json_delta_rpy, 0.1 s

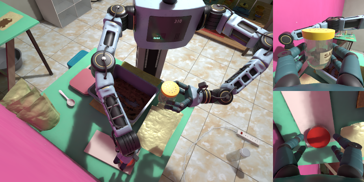R 624 -227 61, 0 0 -100, -70 71 0, 74, tips 18 -45 131, 19 45 131, -19 45 131, -19 -45 131. L 456 -58 288, -8 -100 0, -100 8 0, 56, tips 18 36 131, 19 -37 131, -19 -38 131, -19 37 131. Base. Camera 772 -241 828, -54 10 -84, 10 99 5

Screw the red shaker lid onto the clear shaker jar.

{"right": {"position": {"x": 0.3, "y": -0.2, "z": -5.8}}, "left": {"grip": 0.37}}
